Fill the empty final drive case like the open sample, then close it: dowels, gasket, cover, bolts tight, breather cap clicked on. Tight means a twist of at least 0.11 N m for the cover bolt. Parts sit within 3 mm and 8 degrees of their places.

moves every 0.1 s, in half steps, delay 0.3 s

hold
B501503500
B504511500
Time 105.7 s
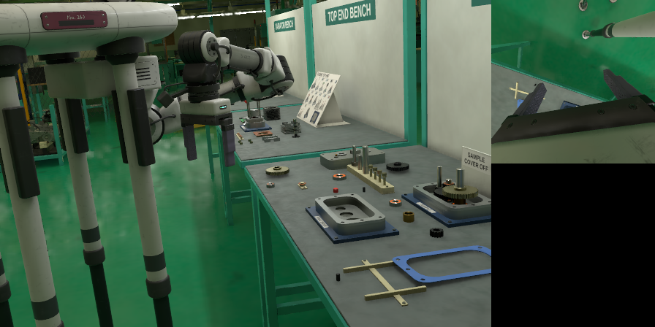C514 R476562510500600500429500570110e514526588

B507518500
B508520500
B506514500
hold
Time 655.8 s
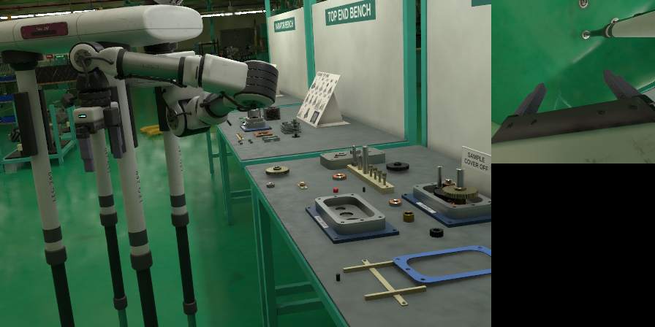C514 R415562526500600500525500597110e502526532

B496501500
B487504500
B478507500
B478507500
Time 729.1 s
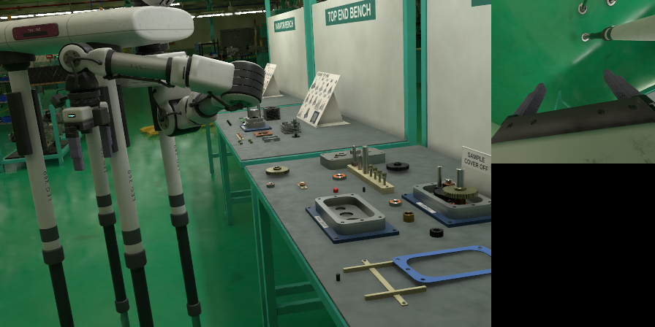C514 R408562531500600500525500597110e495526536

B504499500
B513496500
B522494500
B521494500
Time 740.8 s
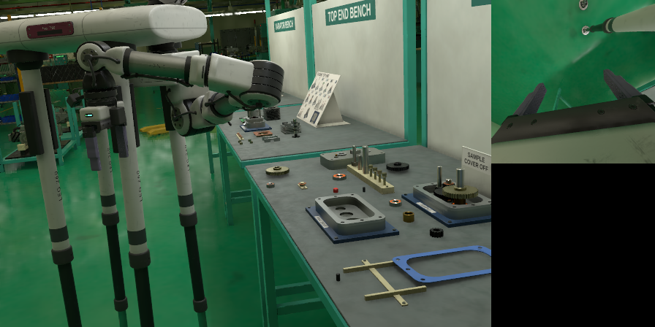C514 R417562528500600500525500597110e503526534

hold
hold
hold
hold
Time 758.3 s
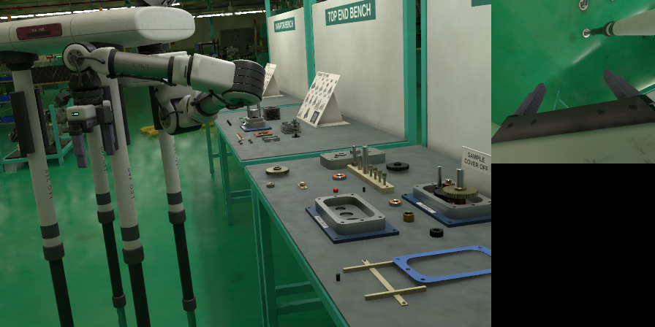C514 R409562535500600500525500597110e497526540

hold
hold
hold
hold
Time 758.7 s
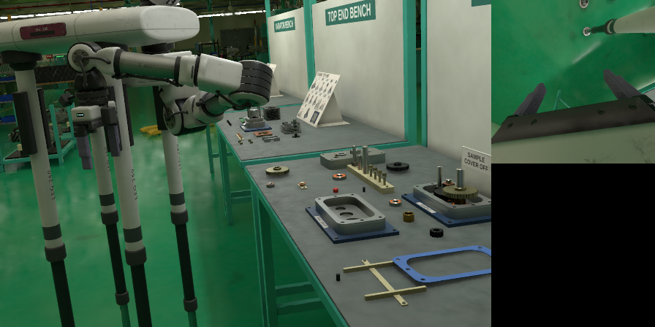C514 R412562532500600500525500597110e499526537

hold
hold
B503499500
B512495500
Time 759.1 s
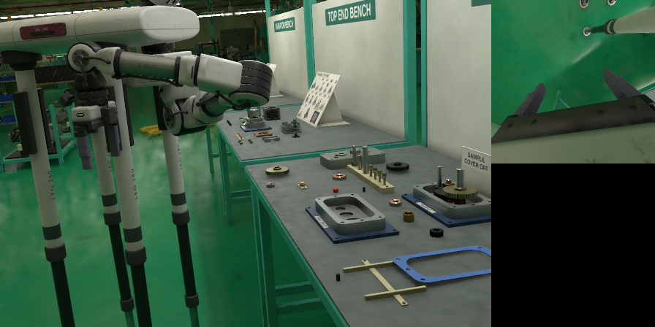C514 R412562532500600500525500597110e499526537

B522492500
B523492500
B513495500
hold
hold
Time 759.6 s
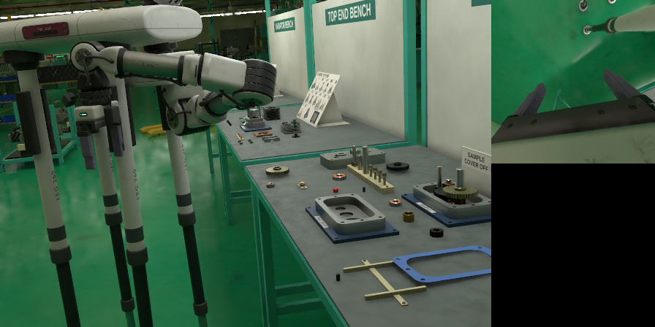C514 R416562529501600500525500597110e503526534

hold
hold
hold
hold
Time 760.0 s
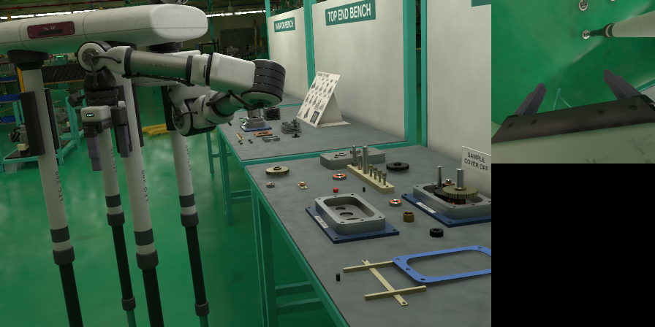C514 R419562527500600500525500597110e506526532

B497501500
B488505500
B479509500
B477510500
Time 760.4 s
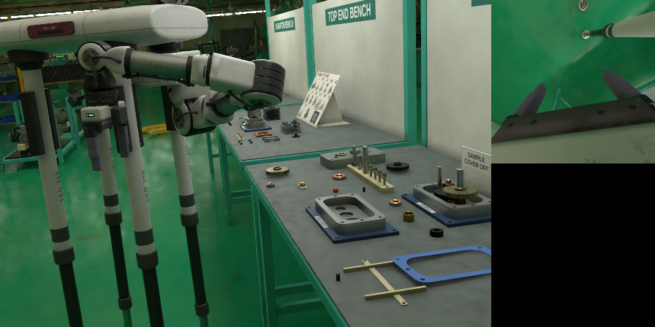C514 R419562527500600500525500597110e506526533

B485506500
hold
hold
hold
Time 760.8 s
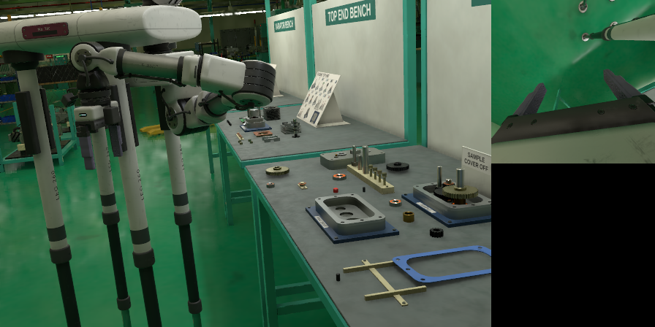C514 R412562532500600500525500597110e500526537

hold
hold
hold
hold
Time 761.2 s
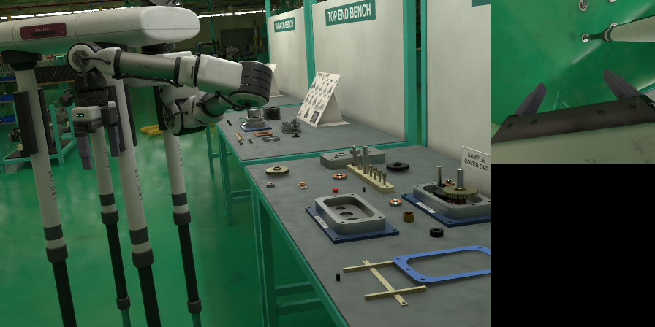C514 R412562532500600500525500597110e499526538

hold
B502499500
B511496500
B521492500
B523491500
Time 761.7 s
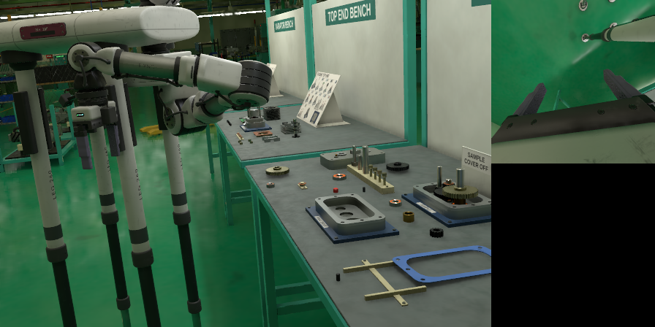C514 R412562532500600500525500597110e499526538

B515494500
hold
hold
hold
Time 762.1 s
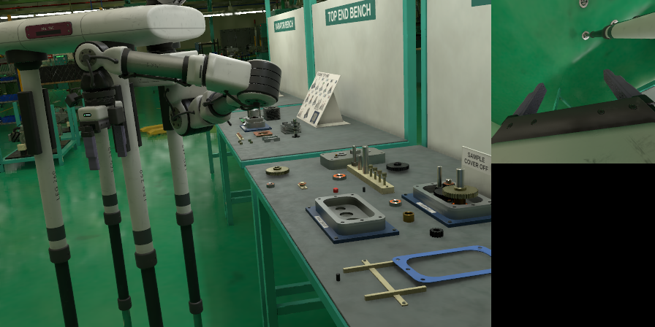C514 R419562527500600500525500597110e506526533

hold
hold
hold
hold
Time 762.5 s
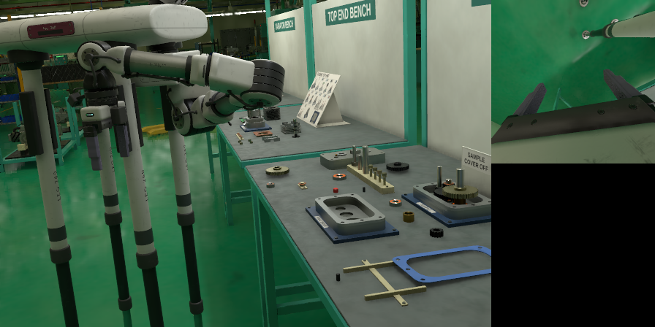C514 R419562527500600500525500597110e506526533

B494503500
B485507500
B479509500
B483508500
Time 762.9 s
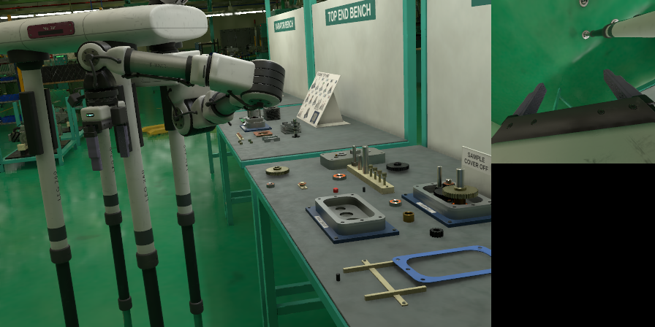C514 R419562527500600500525500597110e505526533

hold
hold
hold
hold
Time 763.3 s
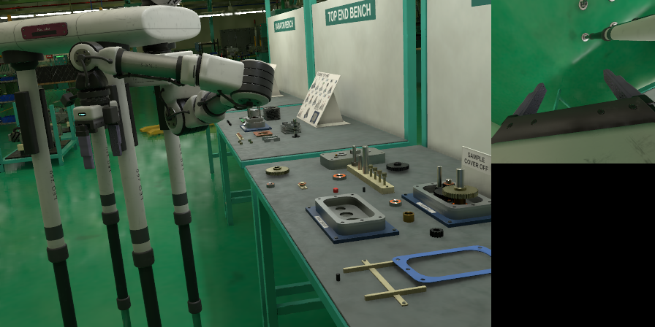C514 R412562533501600500525500597110e500526538

hold
hold
hold
hold
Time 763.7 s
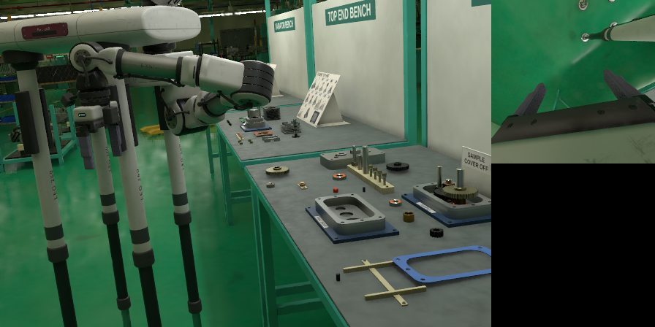C514 R413562532500600500525500597110e500526538

hold
B507498500
B518494500
B524492500
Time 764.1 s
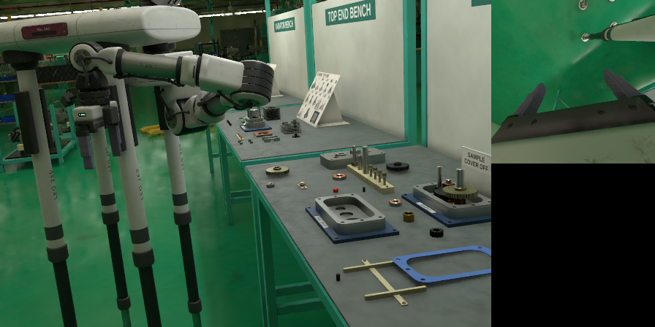C514 R413562532500600500525500597110e500526538

B518494500
hold
hold
hold
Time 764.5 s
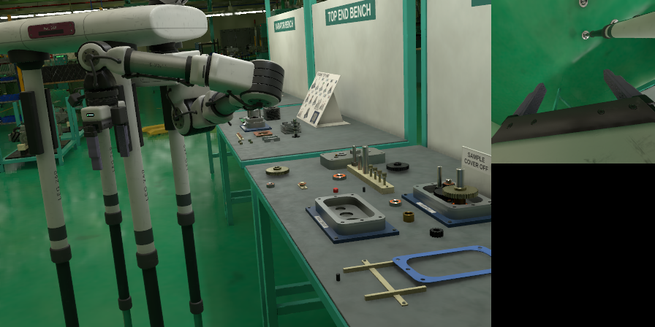C514 R421562527500600500525500597110e507526533

hold
hold
hold
hold
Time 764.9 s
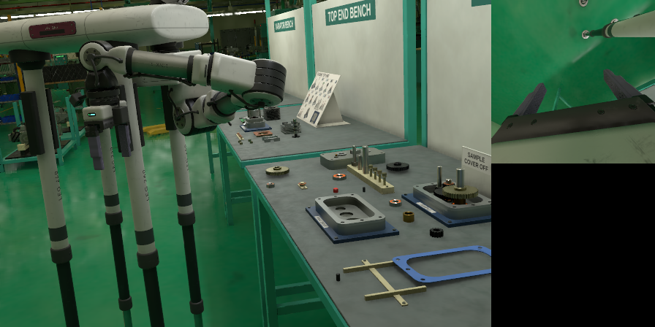C514 R420562528500600500525500597110e507526533

B493501500
B481503500
B474505500
B478504500
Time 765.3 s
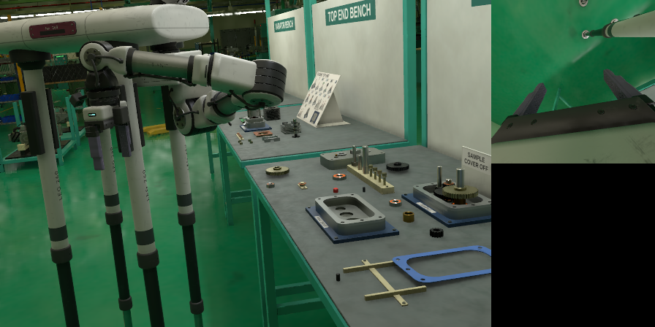C514 R420562528500600500525500597110e507526533

hold
hold
hold
hold
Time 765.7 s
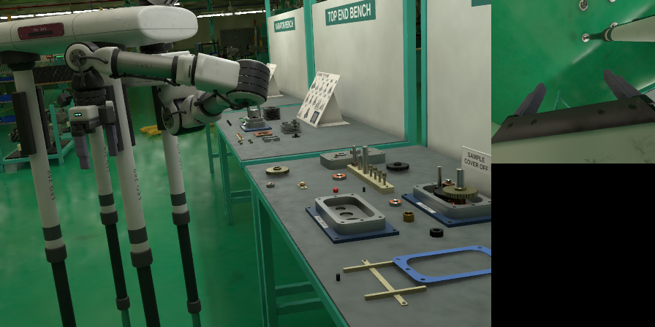C514 R410562532501600500525500597110e499526537

hold
hold
hold
hold
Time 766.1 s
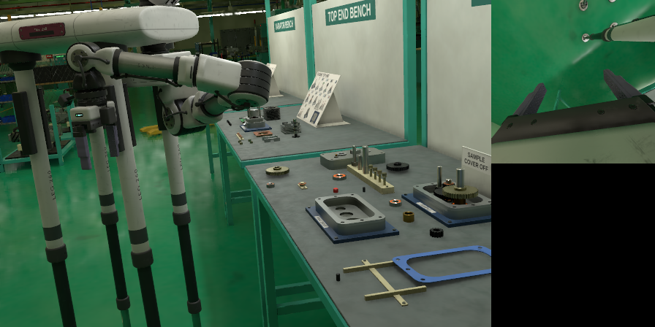C514 R411562532500600500525500597110e499526537

hold
B506499500
B517497500
B524496500
B519496500
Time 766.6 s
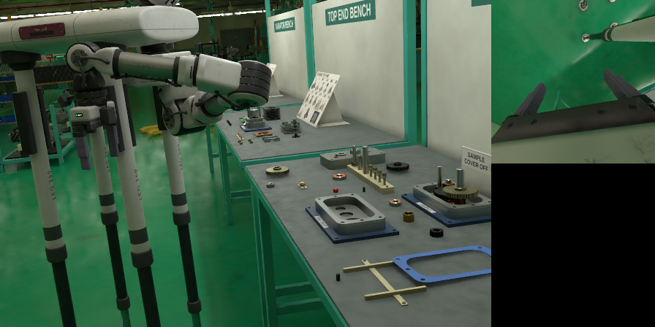C514 R412562532500600500525500597110e499526537

hold
hold
hold
hold
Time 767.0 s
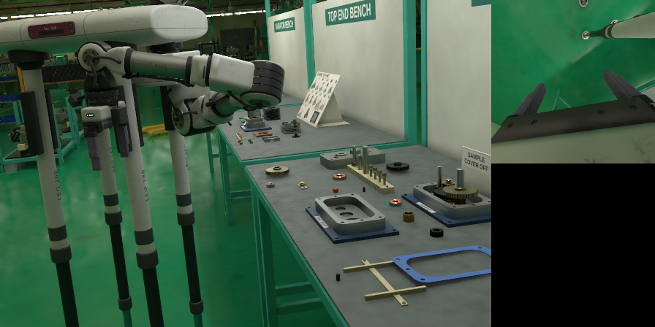C514 R420562528500600500525500597110e506526534

hold
hold
hold
hold
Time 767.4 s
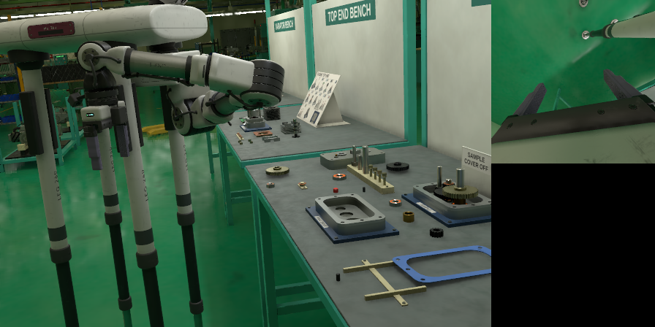C514 R419562528500600500525500597110e506526534

hold
B493502500
B483506500
B477508500
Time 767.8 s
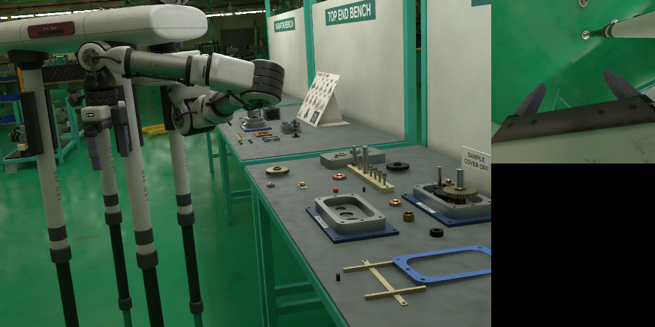C514 R419562528500600500525500597110e506526534

B482506500
hold
hold
hold
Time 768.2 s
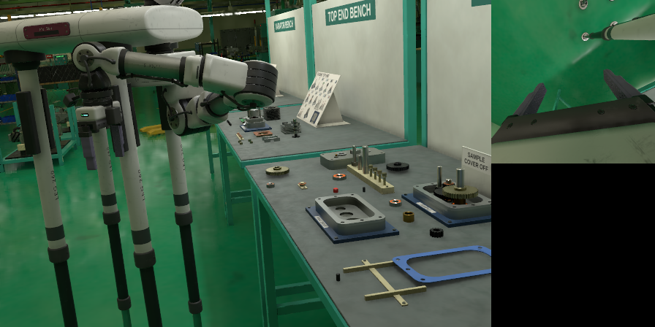C514 R412562533500600500525500597110e499526538

hold
hold
hold
hold
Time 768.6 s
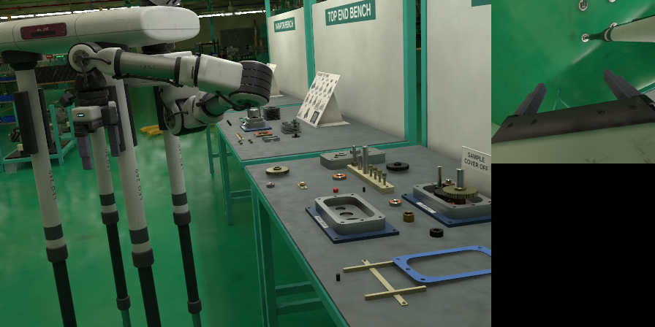C514 R412562532500600500525500597110e499526538

hold
hold
B503495500
B507487500
B510482500
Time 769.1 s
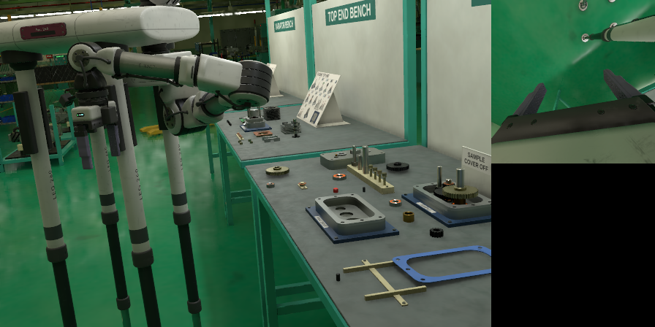C514 R412562533500600500525500597110e499526538

B509483500
B505491500
hold
hold
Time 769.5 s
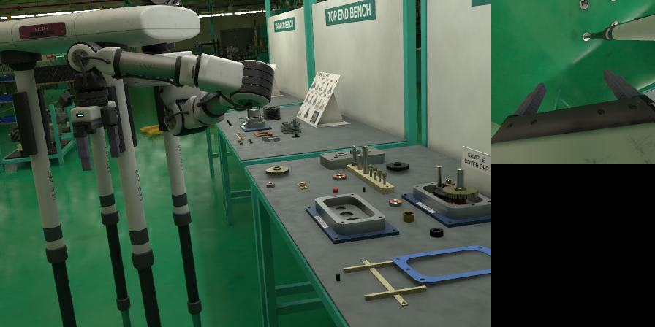C514 R413562526500600500525500597110e501526531

hold
hold
hold
hold
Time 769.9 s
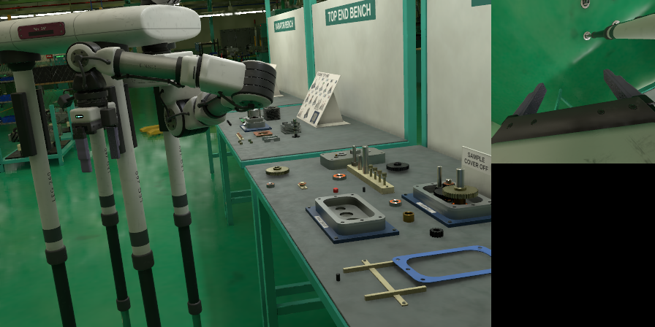C514 R414562525500600500525500597110e501526531

B499502500
B496509500
B492516500
B490519500
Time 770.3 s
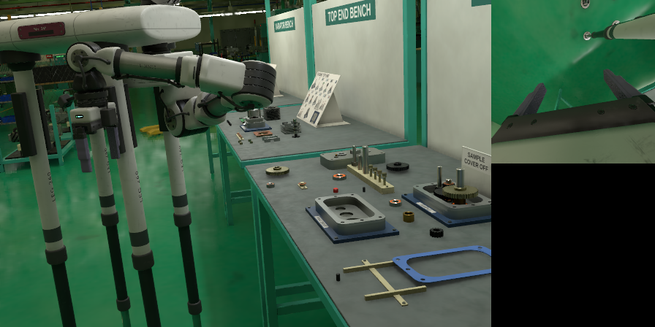C514 R414562525500600500525500597110e501526531

B492515500
hold
hold
hold
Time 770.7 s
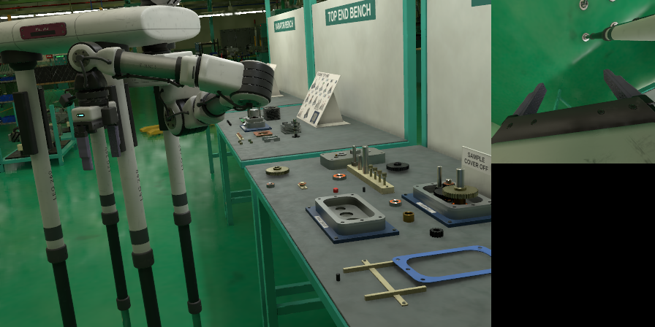C514 R412562533500600500525500597110e499526539

hold
hold
hold
hold
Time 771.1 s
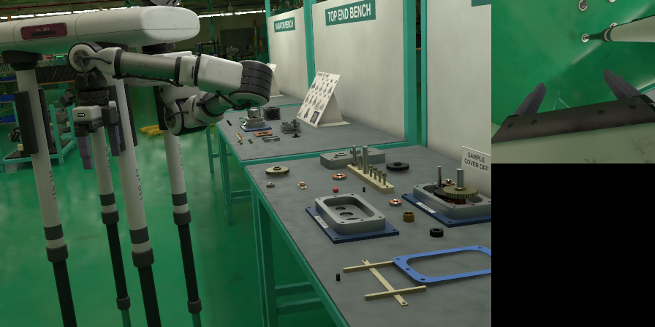C514 R412562533500600500525500597110e499526538

B501498500
B504492500
B508485500
B510481500
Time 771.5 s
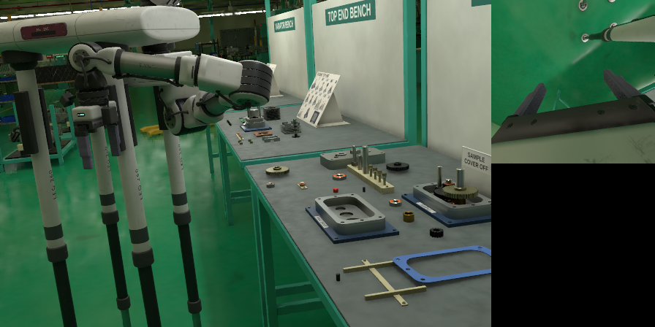C514 R412562533500600500525500597110e499526538

B508484500
hold
hold
hold
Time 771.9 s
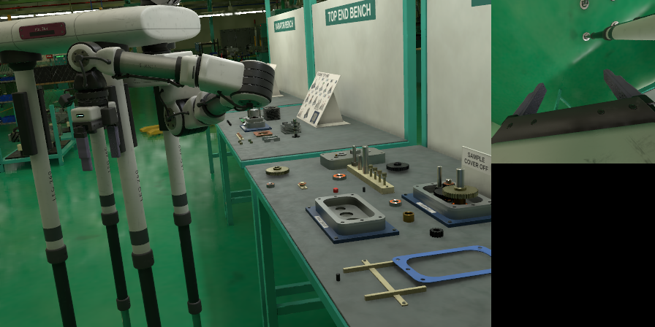C514 R414562526500600500525500597110e501526531

hold
hold
hold
hold
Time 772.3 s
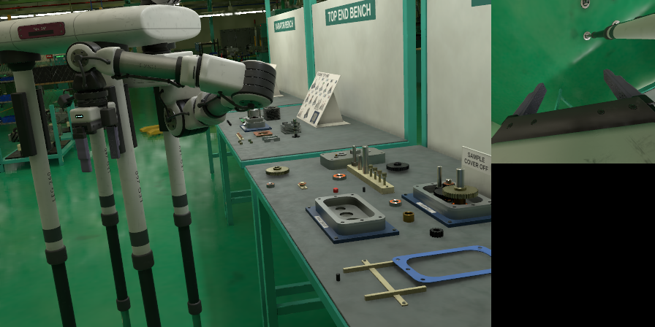C514 R414562525500600500525500597110e501526531

B498501500
B492506500
B483512500
B481513500
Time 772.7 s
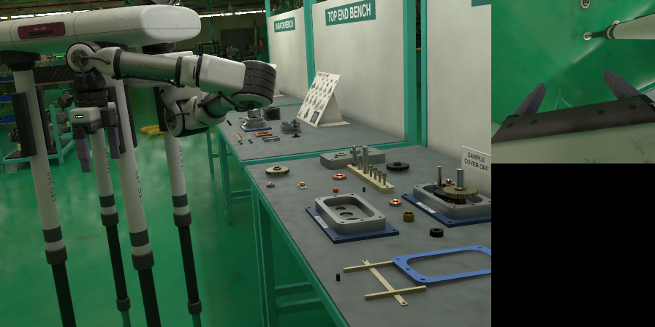C514 R414562525500600500525500597110e501526531

B488508500
hold
hold
hold
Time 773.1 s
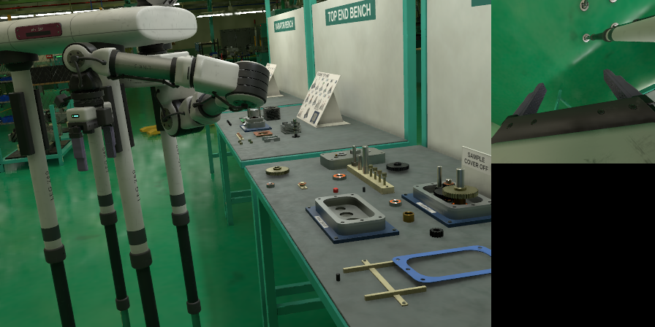C514 R409562531500600500525500597110e497526536

hold
hold
hold
B498501500
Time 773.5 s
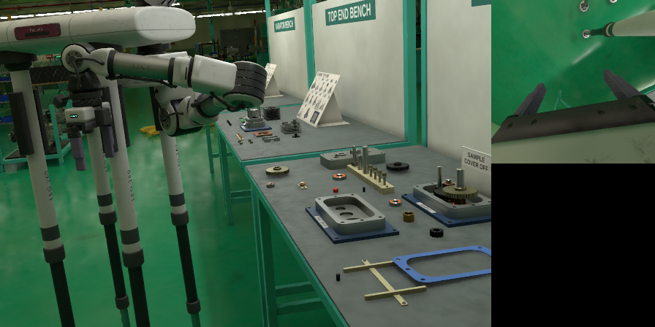C514 R409562531500600500525500597110e496526537

B489505500
B479509500
B477509500
B486506500
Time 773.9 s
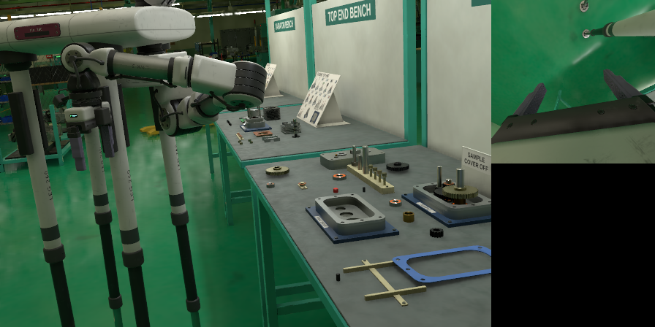C514 R408562531500600500525500597110e495526538

hold
hold
hold
hold
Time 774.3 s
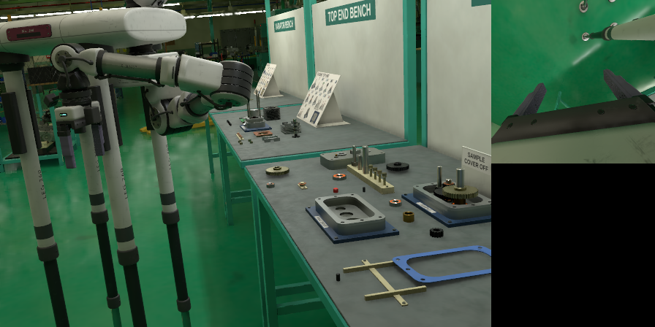C514 R401562537501600500525500597110e489526542

hold
hold
B500502500
B502508500
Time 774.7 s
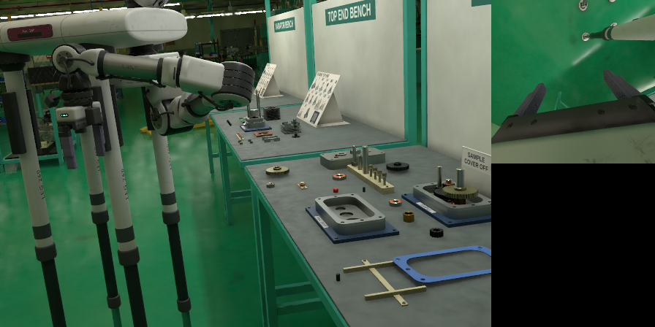C514 R402562536500600500525500597110e489526542

B504516500
B505521500
B504519500
hold
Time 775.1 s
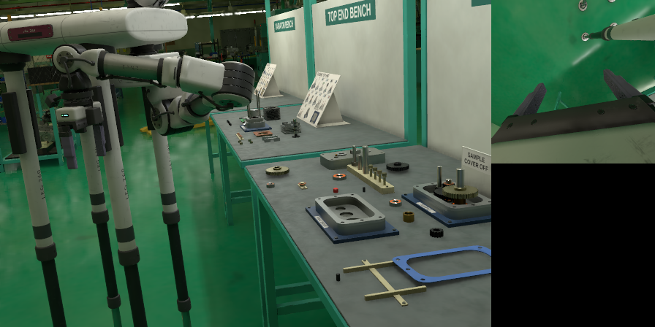C514 R402562537500600500525500597110e490526543

hold
hold
hold
B498493500
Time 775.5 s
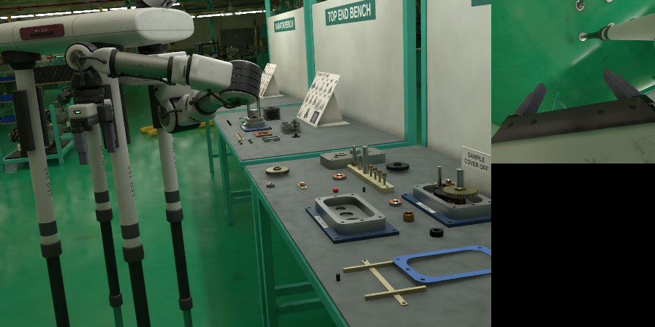C514 R406562544500600500525500597110e493526549

B495484500
B493478500
B494481500
B497490500
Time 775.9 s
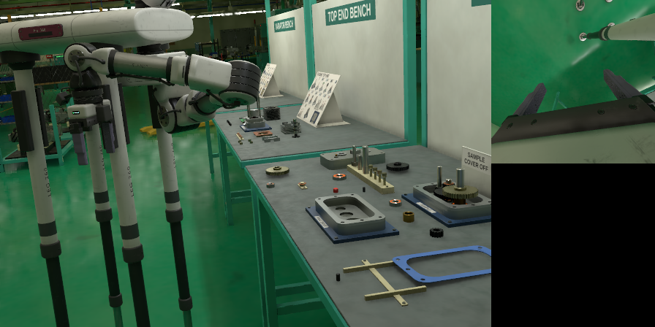C514 R405562543500600500525500597110e491526546

hold
hold
hold
hold
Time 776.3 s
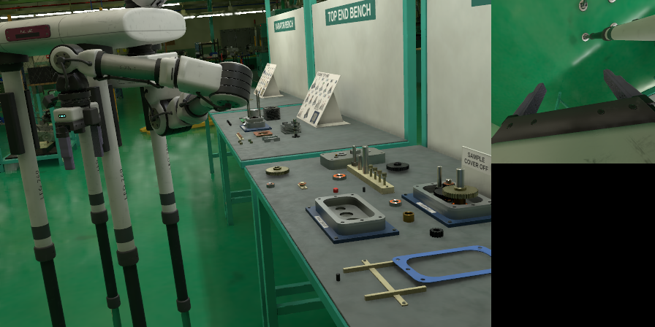C514 R401562536500600500525500597110e488526542

hold
hold
B501504500
B502512500
B502519500
